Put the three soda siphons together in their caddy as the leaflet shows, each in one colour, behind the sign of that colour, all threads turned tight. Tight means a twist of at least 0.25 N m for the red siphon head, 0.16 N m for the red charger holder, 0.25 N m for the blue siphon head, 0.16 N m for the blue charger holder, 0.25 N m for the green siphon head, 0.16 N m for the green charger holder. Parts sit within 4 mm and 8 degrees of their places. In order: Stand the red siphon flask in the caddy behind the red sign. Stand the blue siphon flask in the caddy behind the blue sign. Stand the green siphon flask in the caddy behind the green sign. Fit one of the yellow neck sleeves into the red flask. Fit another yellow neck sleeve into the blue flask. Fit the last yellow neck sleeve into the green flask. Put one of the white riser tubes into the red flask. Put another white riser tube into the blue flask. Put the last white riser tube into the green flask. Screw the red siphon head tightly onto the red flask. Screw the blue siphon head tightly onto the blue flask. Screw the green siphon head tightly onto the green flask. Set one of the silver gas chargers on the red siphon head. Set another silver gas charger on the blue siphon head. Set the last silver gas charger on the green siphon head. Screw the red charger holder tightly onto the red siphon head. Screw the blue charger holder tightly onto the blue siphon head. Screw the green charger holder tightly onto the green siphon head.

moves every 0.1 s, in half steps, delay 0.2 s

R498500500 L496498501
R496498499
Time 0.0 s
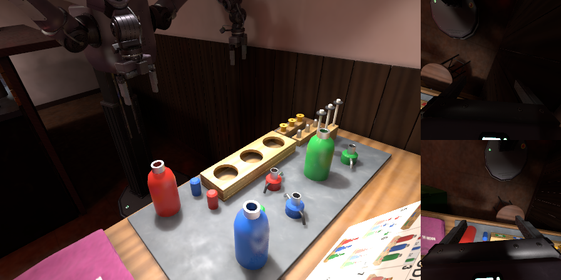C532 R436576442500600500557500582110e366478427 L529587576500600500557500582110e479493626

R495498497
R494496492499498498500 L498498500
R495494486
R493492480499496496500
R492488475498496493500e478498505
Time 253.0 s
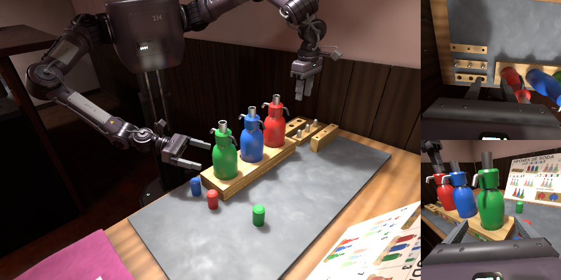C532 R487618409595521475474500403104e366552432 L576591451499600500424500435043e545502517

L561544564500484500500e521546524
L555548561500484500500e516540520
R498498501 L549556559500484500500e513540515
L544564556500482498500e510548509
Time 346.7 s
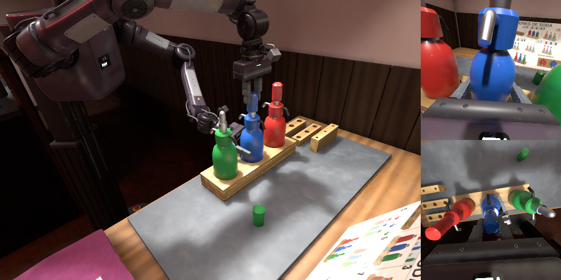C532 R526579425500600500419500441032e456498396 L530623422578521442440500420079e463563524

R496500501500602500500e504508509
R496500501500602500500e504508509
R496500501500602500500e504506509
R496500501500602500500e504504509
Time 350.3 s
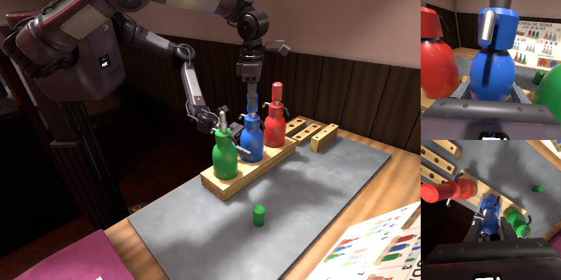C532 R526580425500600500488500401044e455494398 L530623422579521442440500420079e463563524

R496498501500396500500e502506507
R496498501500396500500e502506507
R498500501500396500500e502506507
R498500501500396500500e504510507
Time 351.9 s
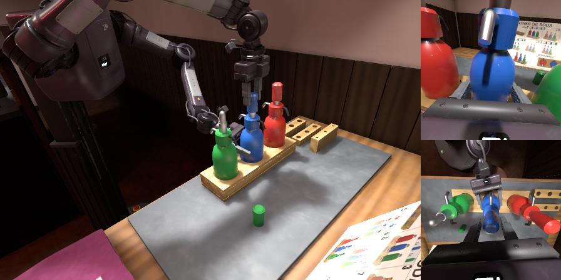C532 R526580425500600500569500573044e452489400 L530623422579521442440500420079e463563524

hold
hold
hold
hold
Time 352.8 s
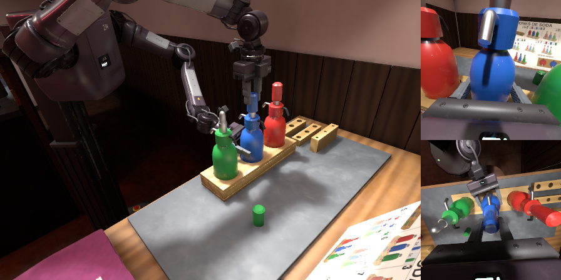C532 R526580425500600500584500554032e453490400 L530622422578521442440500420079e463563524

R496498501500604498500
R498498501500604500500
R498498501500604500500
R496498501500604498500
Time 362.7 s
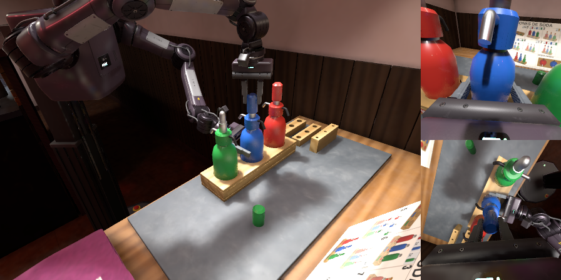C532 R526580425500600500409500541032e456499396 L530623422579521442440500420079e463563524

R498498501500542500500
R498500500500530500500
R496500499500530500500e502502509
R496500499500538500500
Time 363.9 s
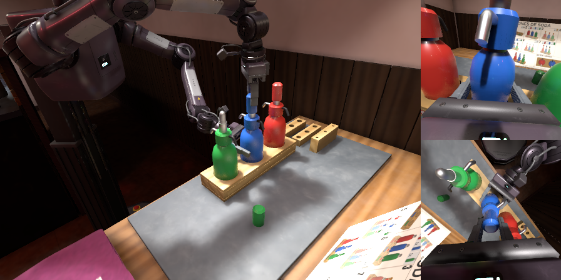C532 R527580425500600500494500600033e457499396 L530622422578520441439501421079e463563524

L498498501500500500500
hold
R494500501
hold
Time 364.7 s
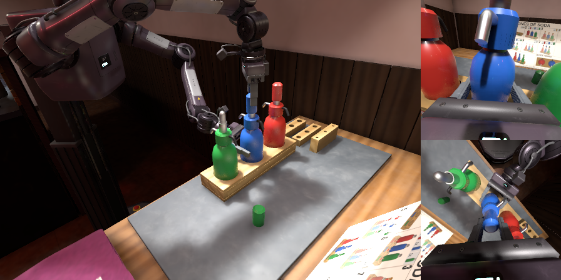C532 R526580425501600500497500600032e457499395 L529622422578520440439501421079e463563524

hold
hold
R496496499
R496478499 L486494509500498500500
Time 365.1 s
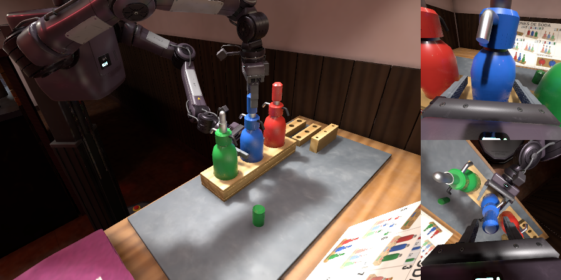C532 R526581425501600500497500600056e457499395 L530623422578520441439501421105e463563524

R496456499e494476525 L470490523500496502500
R495436497500494500500e487462530 L449486539
R494424492500486500500e482458531 L433480547
R491440477500480500500e484466517 L430482541500506498500
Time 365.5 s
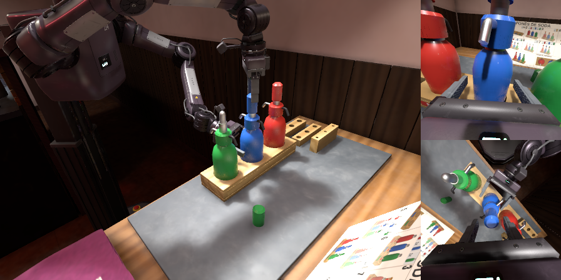C532 R527574424500600500496500600056e456496397 L525621426579521442441500420105e463562527

R492470459500476500500 L433486523500514498500
R493508435500472500500 L429492489500520500500
R494534416500470500500 L424496459500524500500e493510504
R493552412500472500500 L426498439500526500500e492518490
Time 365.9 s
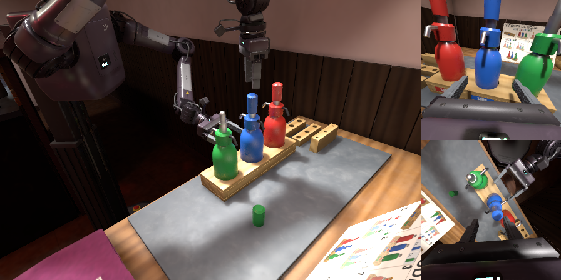C532 R526564418501600500480500598056e451487398 L510618433574521437435500424105e462559538

R490560415500474500500e505534444 L436500433500524500500e500512475
R490566421500476500500e509546447 L459502441498522500500
R491570426500476500500e507548452 L483506453500518500500
R495572429498476500500e507554456 L496504474500510500500
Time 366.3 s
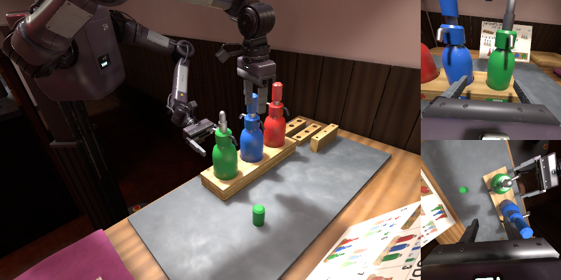C532 R524576399500600500459500591056e450490384 L495618420561521424422500437105e461562536

R492574430498478500500e506560458 L500500492
R492574432500480500500e505562464
R493574435500478500500e505562472
R492578438500476500500e507562481 L497498503
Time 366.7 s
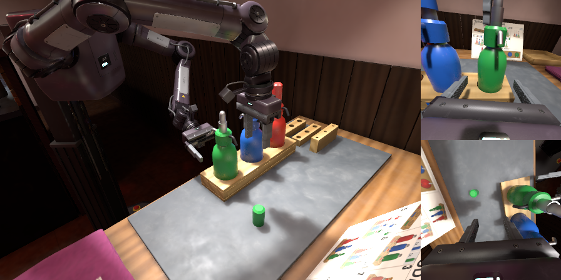C532 R524593383500600500444500583056e451501373 L495619414556521420418500442105e462562532

R493582443498476500500e507566487
R494582447499476498500e506572491
R494582455500476498500e508570500
R495570470500478500500e513558515
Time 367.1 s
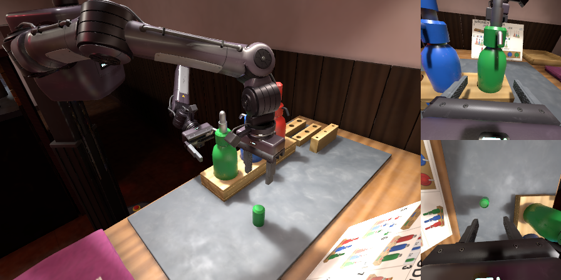C532 R523611369500600500429500571056e451515367 L495619415556521420418500442105e462562532

R495552486498482500500e512544517
R497528497498490500500
hold
hold
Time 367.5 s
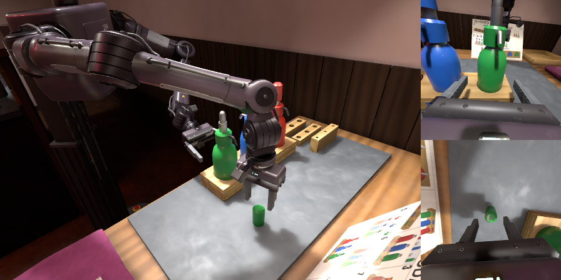C532 R523626362500600500420500560056e452527367 L495619414556521420418500442105e462562532

hold
hold
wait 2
R497496503 L498498501
hold
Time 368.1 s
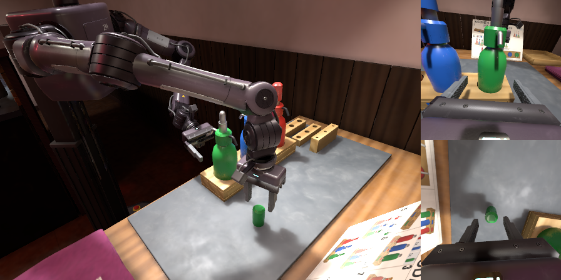C532 R523626362500600500419500559056e452528367 L495619415556521420418500442105e462562532

hold
R495518503 L510502486
R495540505 L522506468
R495548503 L529510456
R496542501 L532512452
R495524503 L529510458
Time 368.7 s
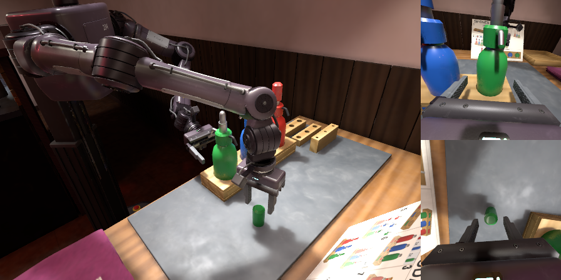C532 R523630363500600500419500559056e453531369 L497620411556521420418500442105e462563529

L522506468
L512502484
hold
hold
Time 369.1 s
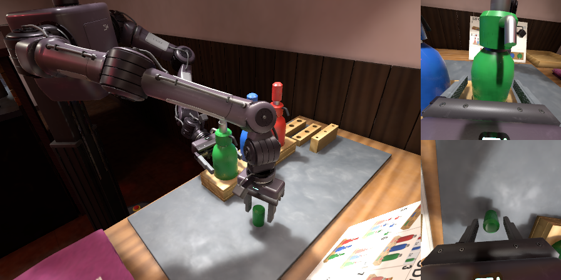C532 R523637363500600500419500559056e454535371 L504622402556521420418500442105e462565520

R496498501500500500466 L497498503500500500460
L498498501500500500460
L500498502500500500460
hold
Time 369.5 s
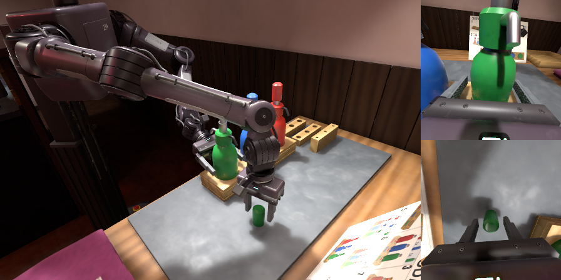C532 R523637363500600500419500559056e454535371 L505623401556521420418500442105e462565519

L497498503500500500460
L497498503
R495496503
hold
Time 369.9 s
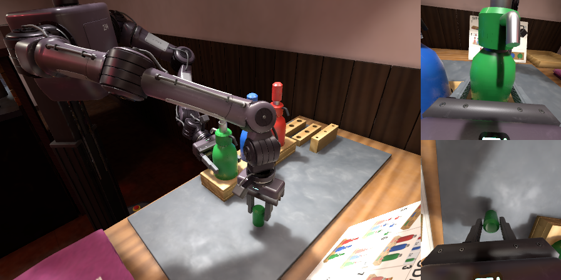C532 R523637363500600500419500559033e454535371 L505623400556521420418500442080e462565519

R495492503500498500500
R493474502500494500500
R491452504500488498500
R483426510500478500500
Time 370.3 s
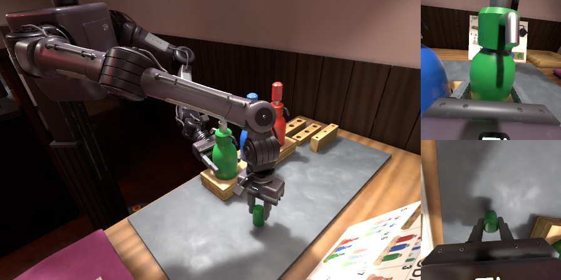C532 R523636363500600500419500559032e454535371 L505623400556521420418500443080e462565519

R474408514500470502500
R468400521500468500500e475426469
R467400527500470500500e472432473
R465402533500470502500e475440484
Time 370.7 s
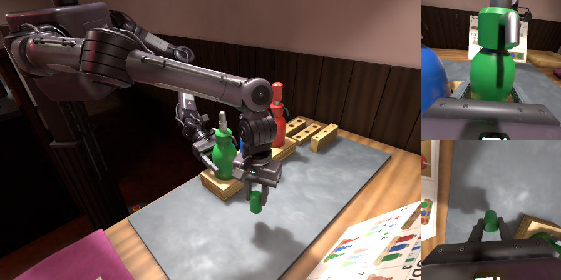C532 R520622364500600500411500545032e450523363 L505623400556521420418500442080e462565519

R466406537500472502500
R469408542500474502500
R471408544500474502500
R473408551500474500500e485446511
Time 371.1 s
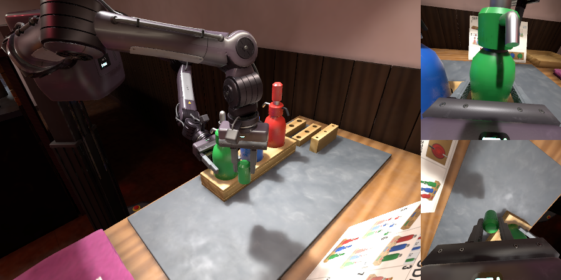C532 R513600371501600500403501523032e442508356 L505623400556521420418500442080e462565519

R474412555500474500500e487438521
R475414560500474502500e488434532
R476418564500474502500e491438537
R479424571500472500500e492440543
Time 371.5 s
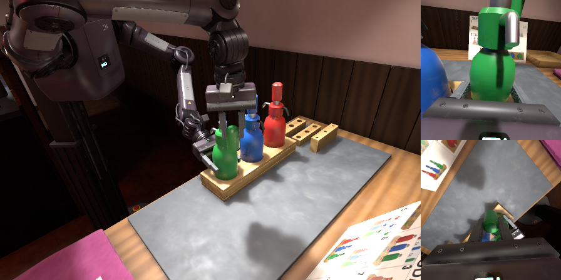C532 R507580381501600500400501503032e437496357 L505623400556521420418500443080e462565519

R482436574500470500500e495452544
R486460567500472500500e505472538
R491486553502474500500
R495508536502478500500
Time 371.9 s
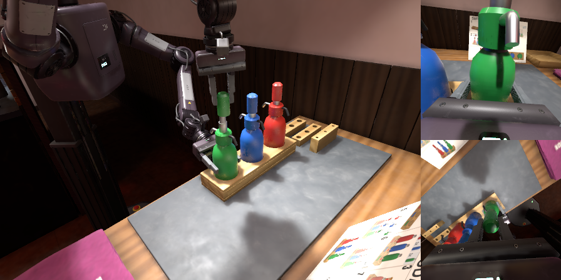C532 R503564396501600499402501481032e434483365 L505623400556521420418500443080e462565519

R497522520500484500500
R498518508500490500500
hold
hold
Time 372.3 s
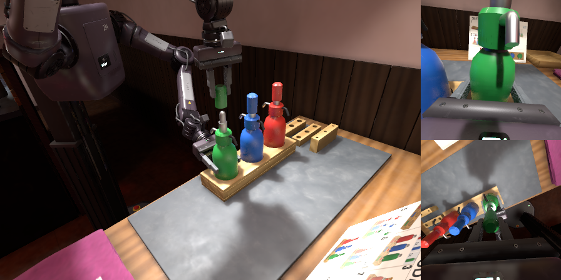C532 R502564404500600500406500465032e436482368 L505623400556521420418500443080e462565519

hold
R499500504
R499506506
R499510506
R497512503
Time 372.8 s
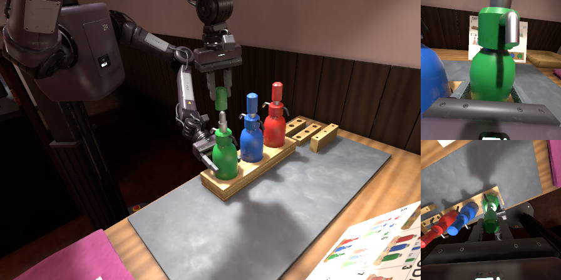C532 R502565404500600500407500464032e436482368 L505623400556521420418500443080e462565519

R498518501
R498524501
R497530503
R497532503
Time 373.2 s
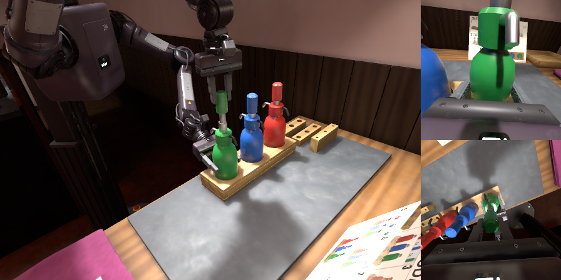C532 R502569404500600500407500464032e437484368 L505623400556521420418500443080e462565519

R497526503
R498516501
R497508503
R497504503
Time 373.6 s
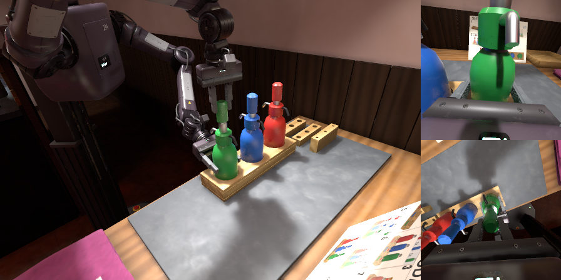C532 R502576404500600500407500464032e439487367 L505623400556521420418500443080e462565519

hold
hold
hold
R498504501
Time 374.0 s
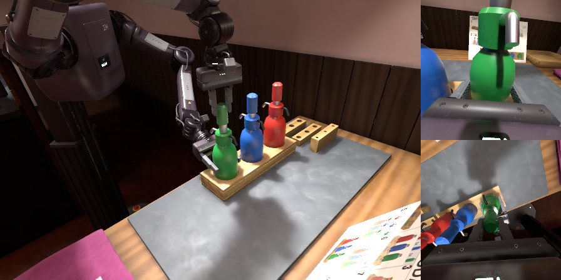C532 R502577404500600500407500464032e439488366 L505623400556521420418500443080e462565519

R498510501500508500500
R498506501500540500500
R497500503500576500500e509512498
R497500503500590500500
R498500501500592500500
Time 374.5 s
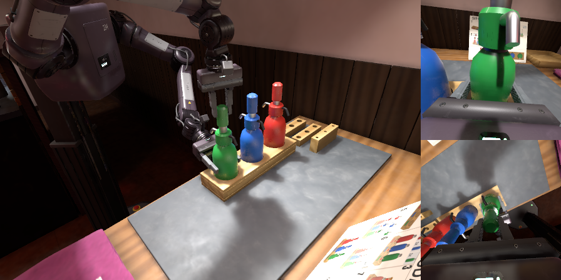C532 R502579404500600500403500477032e440489366 L505623400556521420418500442080e462565519

R498500501500594500500e507516498
R498500501500594500500e503500505
R495500503500594500500
R495500503500594500500e503502503
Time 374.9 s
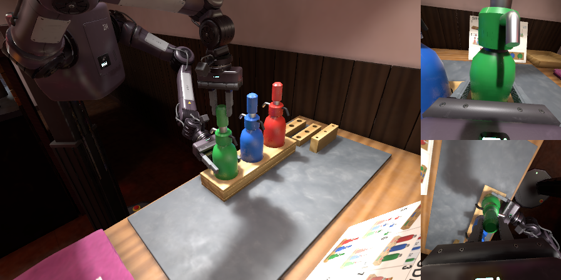C532 R502579404500600500411500545032e441492364 L505623400556521420418500442080e462565519

R496500501500594500500e504498507
R495500503500594500500 L500498502500500500500
R497500503500594500500e507506504
R498500501500590500500e504498509
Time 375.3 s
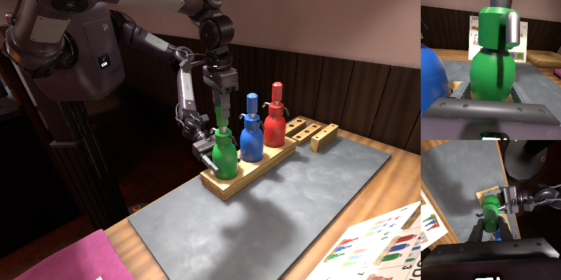C532 R502579404500600500463500593032e441492364 L505623400556521420418500442080e462565519

R497500503500576500500
R495500503500556500512
R495500503500530500500 L500498502
hold
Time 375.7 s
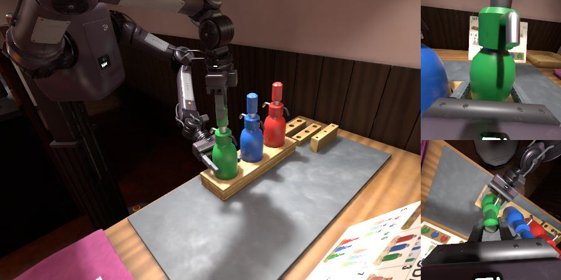C532 R502579404500600500522500597032e441493364 L505623401556521420418500443080e462566519

hold
R500498502500500500500
R500498500
R500498500500492500500
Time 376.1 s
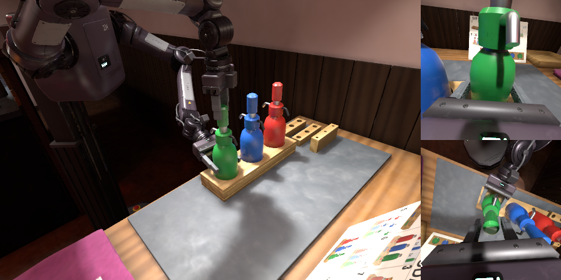C532 R502579404500600500541500591044e441494363 L505623400556521420418500442080e462565519

R498498500500454500500e503490511
R498498501500416500500
R497498503500400500500
R499498504498396500500e500480518
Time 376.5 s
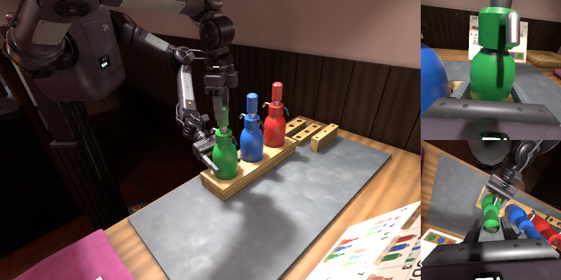C532 R502579404500600500527500596044e441493364 L505623400556521420418500443080e462565519

R498498501498394500500
R498498501500394500500
R497498503500396500500
R497498503500396500500
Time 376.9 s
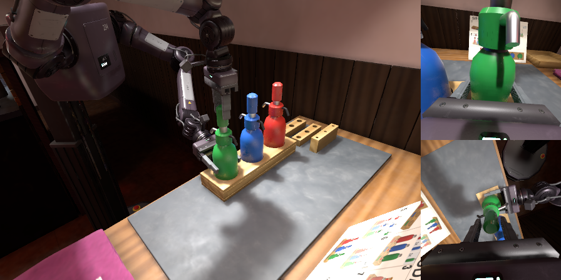C532 R502579404500600500450500587044e440488366 L505623400556521420418500443080e462565519

R498498501500396500500e505504503
R498498501500396500500
R498500501500396500500e506506501
R497498503500396500500e506506501
